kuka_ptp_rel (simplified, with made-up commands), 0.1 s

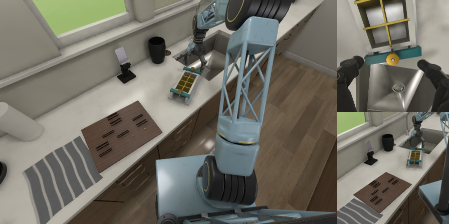R joints 13 41 12 84 -9 56 -44, 820 -72 1032, 0 1 -100, 71 71 1, 110, tips 0 -72 177, 30 124 157, 0 62 178, -30 125 157. Torso joints 536. Camera 11 196 1675, 55 -6 -83, -11 -99 0

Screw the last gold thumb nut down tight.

PTP_REL {A1 -0.33, A2 -0.11, A3 -0.47, A4 0.17, A5 0.35, A6 -0.17, A7 1.81}
GRIP(93.9)
SET_thumb({thumb_x 0.0, thumb_y 2.5, thumb_z -0.1})
SET_middle({middle_x 0.0, middle_y -3.3, middle_z 0.0})
